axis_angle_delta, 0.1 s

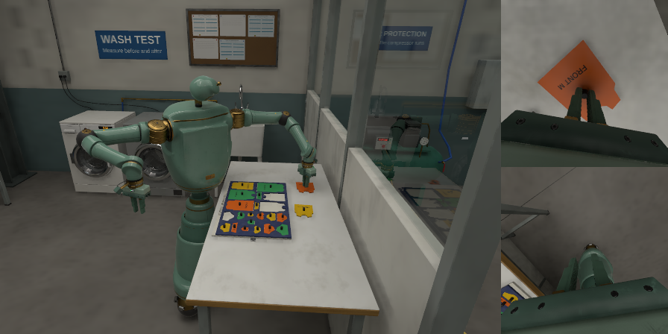R 300 -446 124, 0 0 -100, -83 -56 0, 26. L 403 509 14, 0 -1 -100, 100 -6 0, 11. Base. Camera 1530 -765 827, -73 56 -39, 60 80 1

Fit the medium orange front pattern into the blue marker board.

right position: 0.0 0.0 0.0
left position: 0.0 0.0 0.8; gripper: 0.0
base: 0.0 0.0 0.0
